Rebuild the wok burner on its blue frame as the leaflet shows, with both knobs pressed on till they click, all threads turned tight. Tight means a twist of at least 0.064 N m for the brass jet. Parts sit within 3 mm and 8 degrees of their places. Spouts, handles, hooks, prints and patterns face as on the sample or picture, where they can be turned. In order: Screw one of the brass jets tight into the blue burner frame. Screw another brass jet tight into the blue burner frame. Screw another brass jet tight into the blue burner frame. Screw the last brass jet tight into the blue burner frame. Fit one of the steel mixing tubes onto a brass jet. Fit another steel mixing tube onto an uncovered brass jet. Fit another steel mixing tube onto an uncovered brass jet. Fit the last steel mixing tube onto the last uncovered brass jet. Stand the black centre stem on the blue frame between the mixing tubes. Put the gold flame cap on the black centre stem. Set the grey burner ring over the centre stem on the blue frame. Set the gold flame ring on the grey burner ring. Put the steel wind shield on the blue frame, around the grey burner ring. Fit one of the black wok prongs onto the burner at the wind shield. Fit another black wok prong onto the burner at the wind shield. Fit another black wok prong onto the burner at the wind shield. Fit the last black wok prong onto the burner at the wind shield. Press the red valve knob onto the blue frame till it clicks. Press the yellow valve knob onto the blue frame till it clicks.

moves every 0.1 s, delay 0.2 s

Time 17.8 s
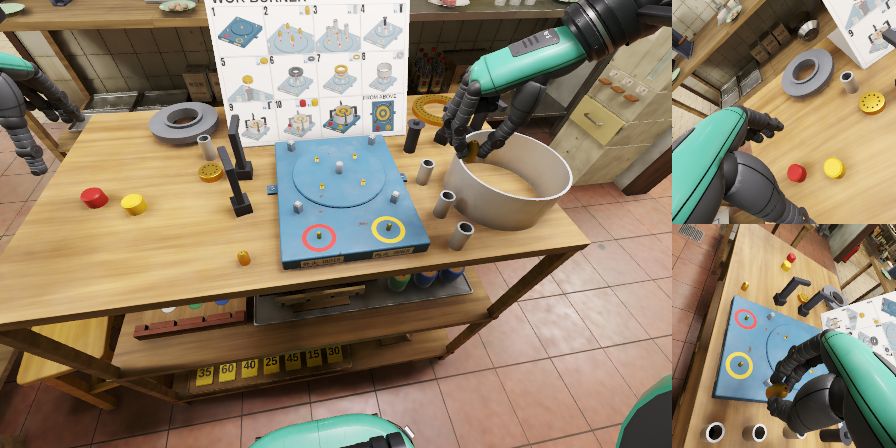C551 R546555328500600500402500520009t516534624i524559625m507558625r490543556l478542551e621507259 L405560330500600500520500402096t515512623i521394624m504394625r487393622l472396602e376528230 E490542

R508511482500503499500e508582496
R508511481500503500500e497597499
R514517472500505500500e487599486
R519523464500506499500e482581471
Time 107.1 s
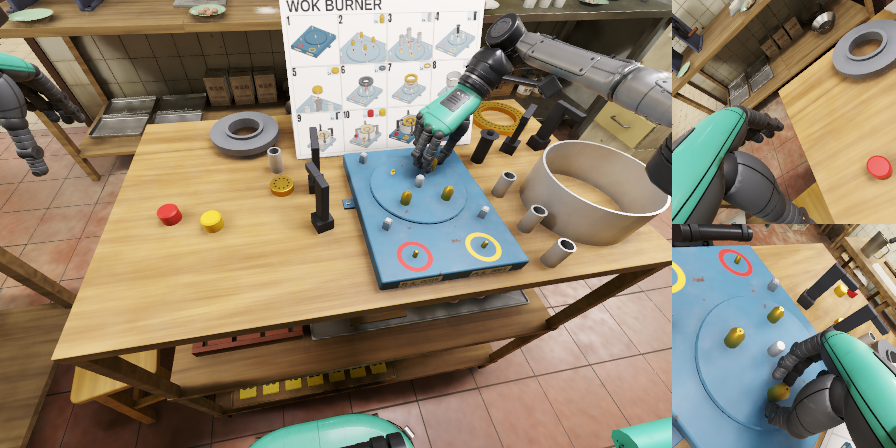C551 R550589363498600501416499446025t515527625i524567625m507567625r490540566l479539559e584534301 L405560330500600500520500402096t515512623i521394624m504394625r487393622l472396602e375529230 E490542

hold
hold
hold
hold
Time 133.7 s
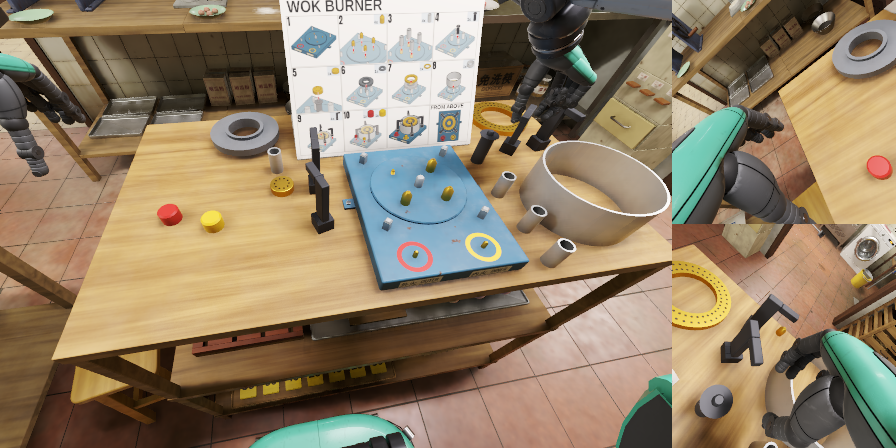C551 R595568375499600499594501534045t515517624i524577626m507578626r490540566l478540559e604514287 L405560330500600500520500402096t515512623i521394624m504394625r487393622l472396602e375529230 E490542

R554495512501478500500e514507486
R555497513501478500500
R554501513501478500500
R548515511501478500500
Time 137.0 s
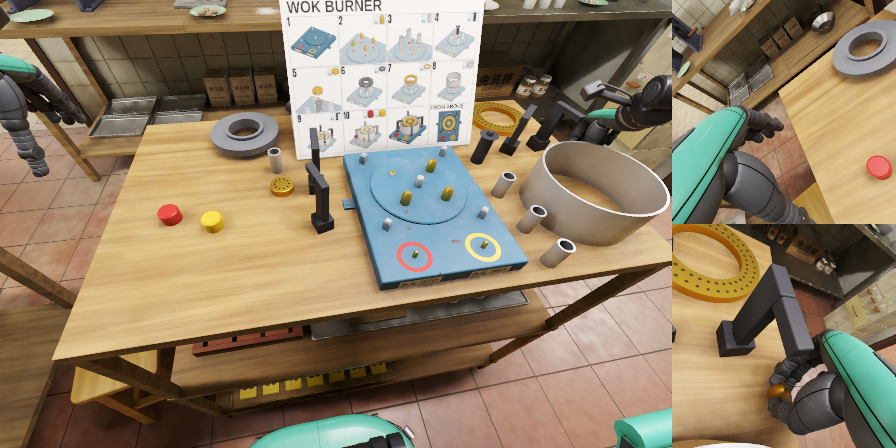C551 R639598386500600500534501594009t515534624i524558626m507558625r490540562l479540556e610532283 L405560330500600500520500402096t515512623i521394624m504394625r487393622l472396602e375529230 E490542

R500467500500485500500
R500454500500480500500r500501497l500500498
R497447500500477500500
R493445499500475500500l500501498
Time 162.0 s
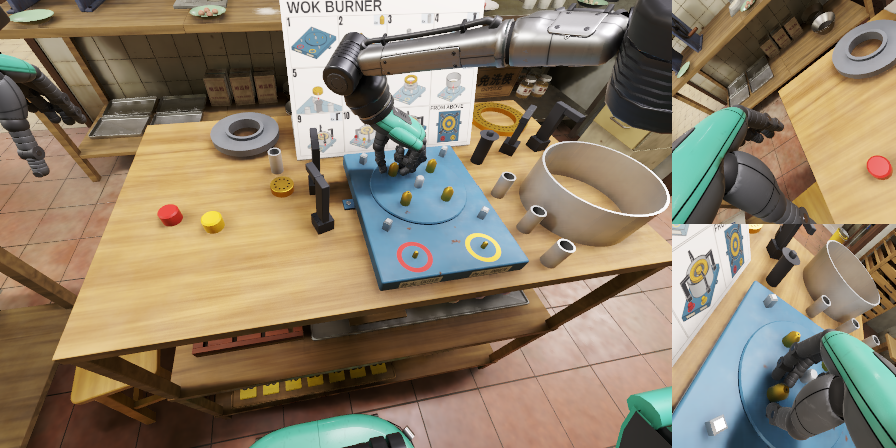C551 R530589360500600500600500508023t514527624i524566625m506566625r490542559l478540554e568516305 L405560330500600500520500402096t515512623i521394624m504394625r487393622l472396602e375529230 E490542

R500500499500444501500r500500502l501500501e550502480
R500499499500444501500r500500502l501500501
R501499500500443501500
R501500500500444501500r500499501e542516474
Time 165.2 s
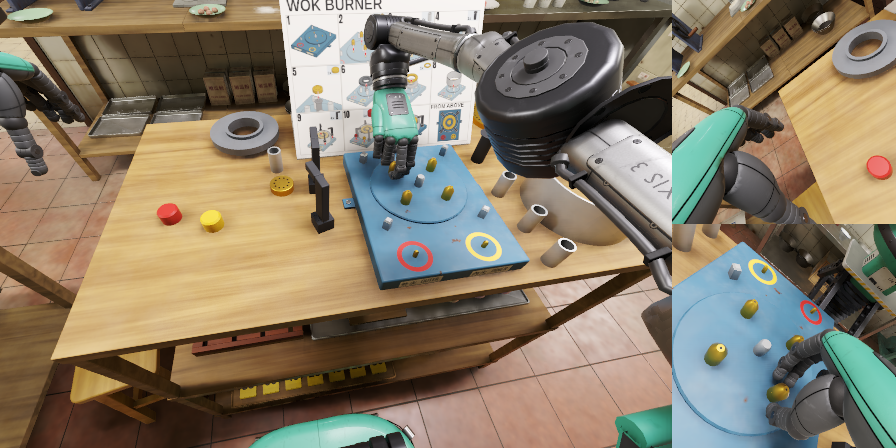C551 R530589360500600500519500402024t514527624i523567625m506566625r490540566l478539559e546531307 L405560330500600500520500402096t515512623i521394624m504394625r487393622l472396602e375529230 E490542

R500500500500510500500t500505500i500495500m500495500
R500499500500520500500t500504500i500495500m500495500
R500500500500530500500t500499500i500495500m500495500
R501500500501542499500t501509497i499496498m500497498r500500499l501500499
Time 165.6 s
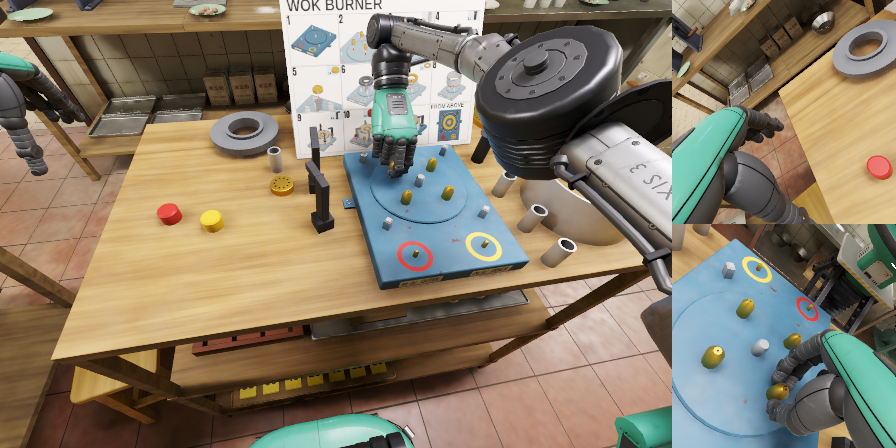C551 R530589360500600500511500401015t515531624i523562626m506561625r490540566l478539559e546531307 L405560330500600500520500402096t515512623i521394624m504394625r487393622l472396602e376529230 E490542

R501500500501551499500t502519493i499493496m500494496r500500497l501500497e562489497
R501499500500556500500t503525490i498490495m500491494
R501498499500558500500r500500497l501500497
R501498499500558500500i498489496m499490495r500500497
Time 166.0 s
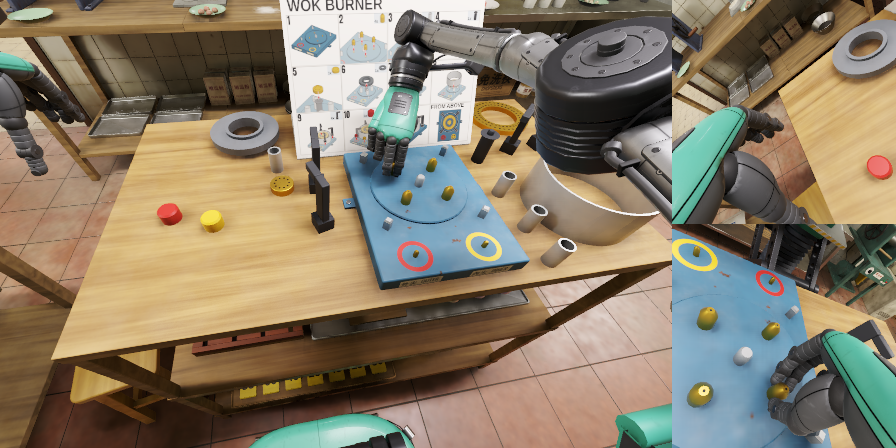C551 R531590360502600500459501409010t515533624i523559625m506558624r490540565l479539558e561529307 L405560330500600500520500402096t515512623i521394624m504394625r487393622l472396602e376529230 E490542

R500497499501558500500r500500497l501501498
R500497498501557500500r500500497l500500498
R500497498501557500500
R499498498501553500500i497488496r500501497l500500498
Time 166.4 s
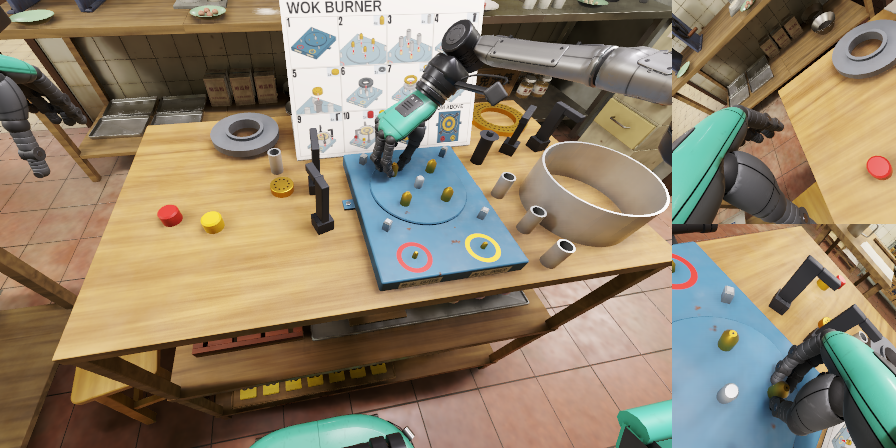C551 R531590360502600499406501467008t514535623i524559625m505558624r490540561l479539555e588526300 L405560330500600500520500402096t515512623i521394624m504394625r487393622l472396602e375529230 E490542

R499498499501549500500e522477479
R499498499501544500500
R499498499501538500500t505522491m501491496r499501498l500501499
R499497499500534500500
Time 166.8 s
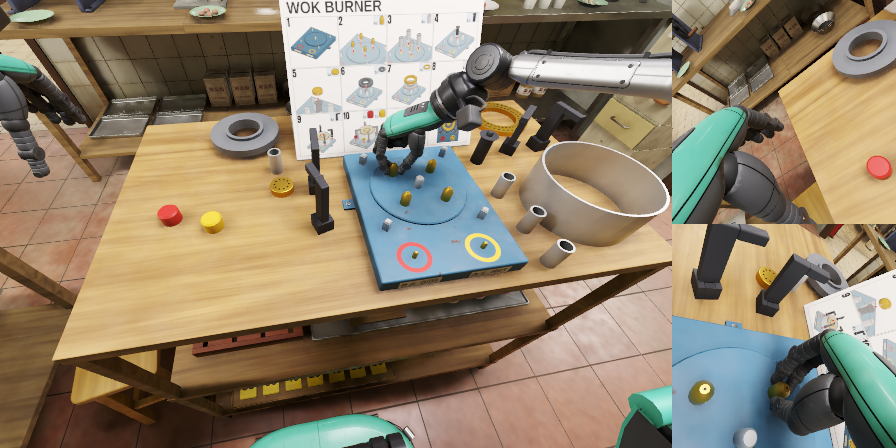C551 R531590360501600499405501532008t514535623i524559625m505558624r490540558l479539553e602520289 L405560330500600500520500402096t515512623i521394624m504394625r487393622l472396602e375529230 E490542

R499498498500533499500e495481498
R499498498500534499500r500502499l500501499e499497500
R499498498500536499500e501510503
R499498499501539499500e499516507
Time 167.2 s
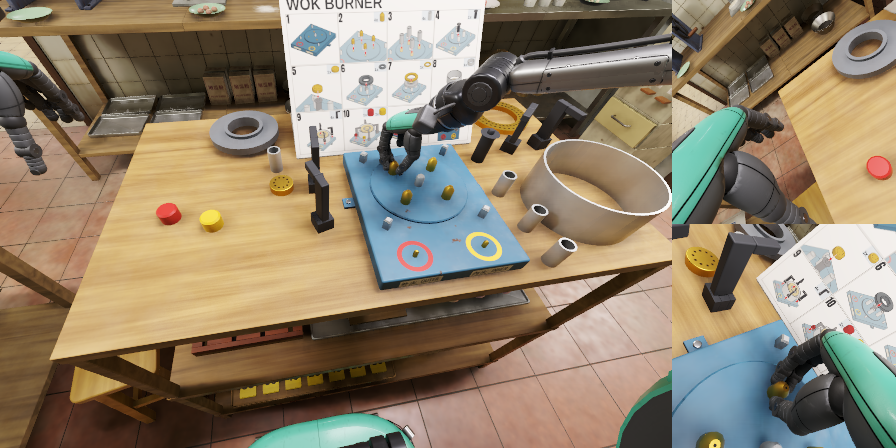C551 R531590359500600499439501579008t514535623i523560625m506558624r490541556l478541552e602509286 L405560330500600500520500402096t515512623i521394624m504394625r487393622l472396602e375528230 E490542

R499498499501546499500
R498498499500553499500
R498498500500557498500
R499498500500557498500
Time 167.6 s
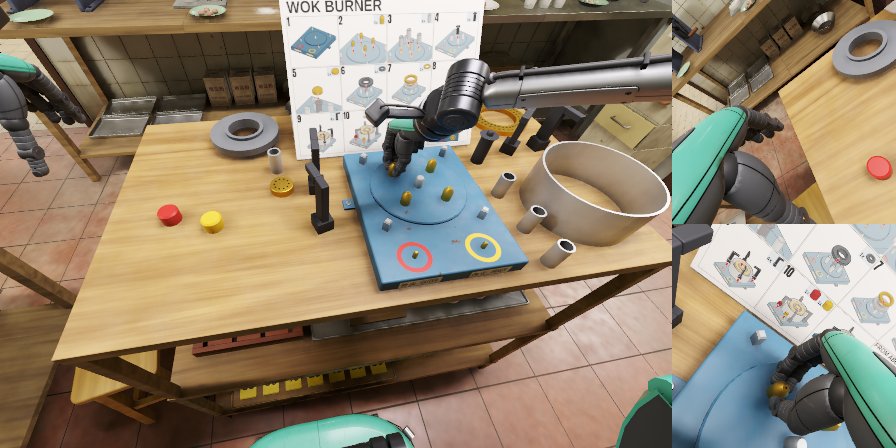C551 R531590359499600499489500599009t515535623i523560625m506558624r490543556l478541551e601514289 L405560330500600500520500402096t515512623i521394624m504394625r487393622l472396602e375529230 E490542

R499497500500557498500e453501525
R499497501500558499500
R500497501500558498500e451505519
R500497500499558498500
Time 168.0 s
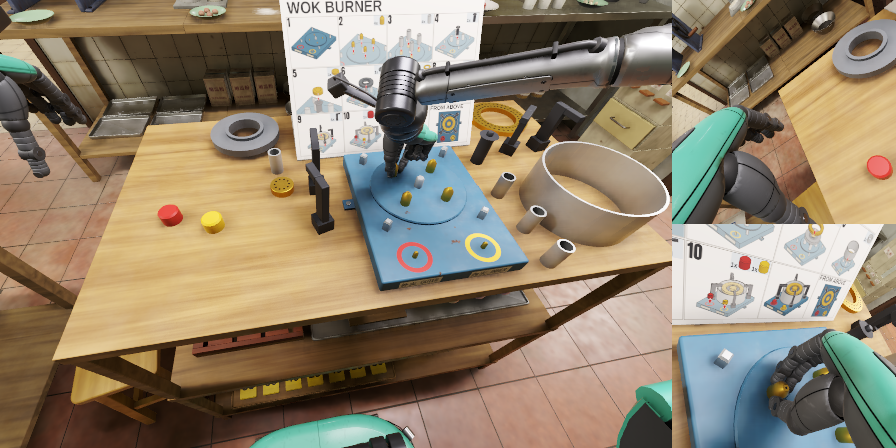C551 R530590359499600500563501577009t515535623i523560625m506558624r490543556l478541551e585514299 L405560330500600500520500402096t515512623i521394624m504394625r487393622l472396602e375529230 E490542

R500497500499557498500t508522491e457513512
R500497500500557499500
R500497499500557499500t512522492m499488495e464517506
R500498499500554499500e467514503
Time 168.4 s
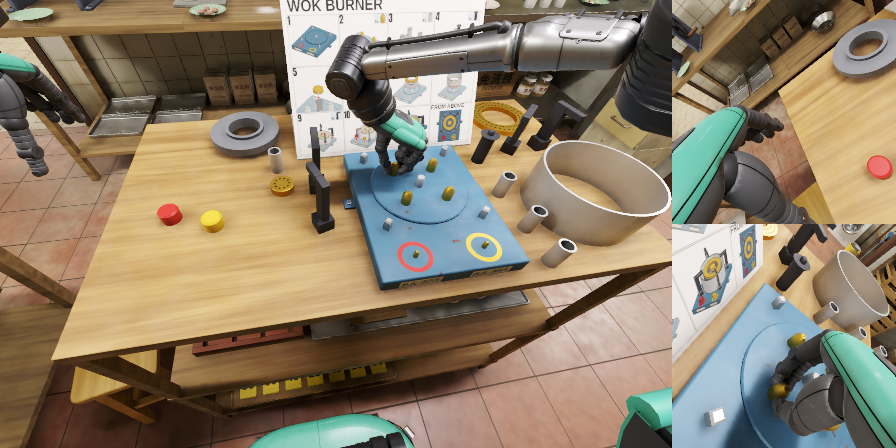C551 R530590359500600500600500508008t510535623i524558625m507559625r490543556l478541551e567518305 L405560330500600500520500402096t515512623i521394624m504394625r487393622l472396602e376529230 E490542

R500498499500535500500t516522492
R500499500501483500500e511496499
hold
Rt516521491i498486494m499492496
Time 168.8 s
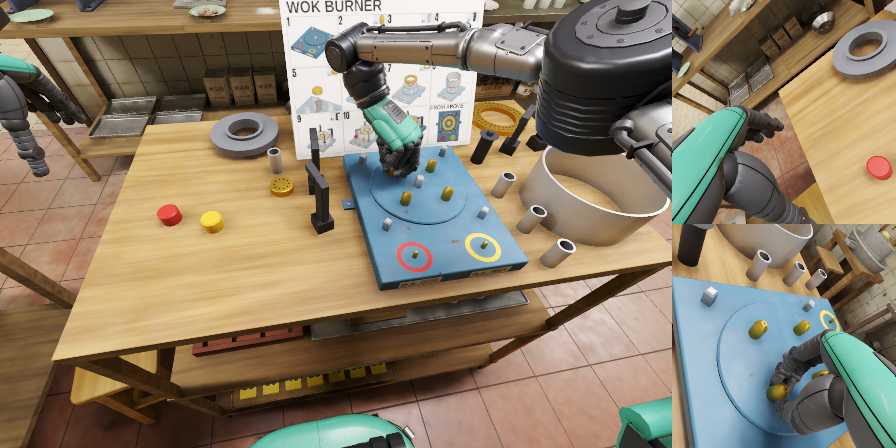C551 R530590359500600500582500443006t508537623i524558625m507557624r490543556l478541551e555524307 L405560330500600500520500402096t515512623i521394624m504394625r487393622l472396602e375529230 E490542

R501500503500499501500m499495497
Ri497485494m499499500
R502500503500503500500
R502500503500511500500i496484494m500499500
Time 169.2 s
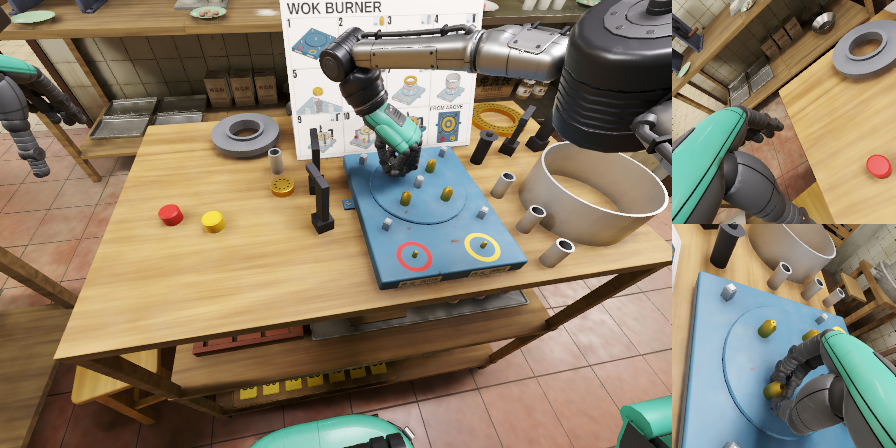C551 R530590359500600500594500465004t513536623i525560625m506552622r490543556l478541551e559523307 L405560330500600500520500402096t515512623i521394624m504394625r487393622l472396602e375529231 E490542

R502500503501514500500
R502500503501509500500
hold
Rt515521491i497483493m500499499
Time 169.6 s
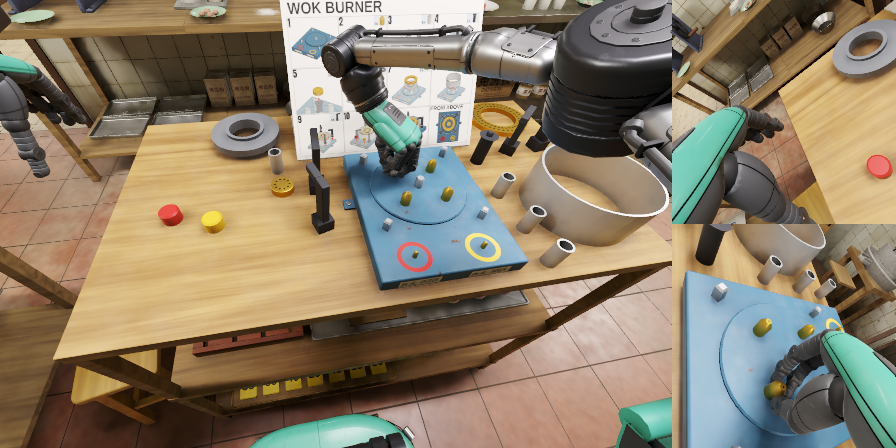C551 R530590359500600500589500454004t512537623i524561625m505553623r490543556l478541551e557524307 L405560330500600500520500402096t515512623i521394624m504394625r487393622l472396602e376529230 E490542

hold
R500500500500500500500
hold
R501500501
Rt515521491i495482493m500497498
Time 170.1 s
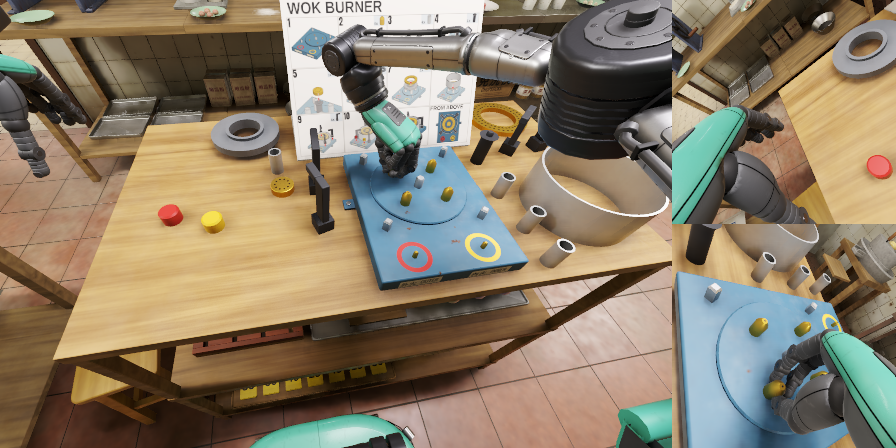C551 R530590359501600500587500451004t513537623i526560625m505552622r490543556l478541551e557525307 L405560330500600500520500402096t515512623i521394624m504394625r487393622l472396602e376529230 E490542

R500500500500500500500
hold
hold
hold
hold
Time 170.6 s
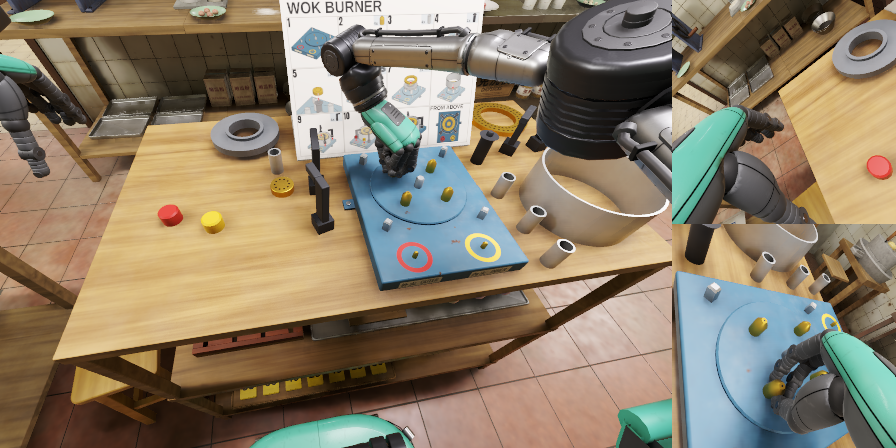C551 R529590359501600500587499451003t513537623i526561625m505550620r490543556l478541551e556525307 L405560330500600500520500402096t515512623i521394624m504394625r487393622l472396602e375529230 E490542

R502500502t508510497i497490497
R503500504501499501500t500501500i500499500
Rt500499500i500501500m500501500
R503499503501499500500t502499500i500502500m500502500
R502493503500493500500t502498500i500502500m500503501e502488498
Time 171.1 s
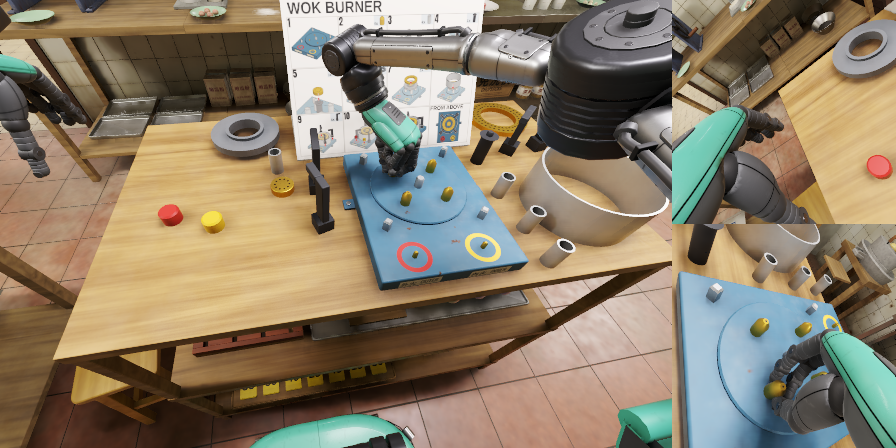C551 R530590359500600500588500452004t512536623i526561626m505550620r490543556l478541551e557525307 L405560330500600500520500402096t515512623i521394624m504394625r487393622l472396602e376529230 E490542

R503485502500484500500t502498500i500503500m500504501e507478497
R508476502500474500500t502491500i500508499m501514502r500499504l500500502e518471494
R514472501500467501500t501486501i499512500m501524503l500499503
R521479499500464501500t501482501i498515500m501524503r500498507l501498506
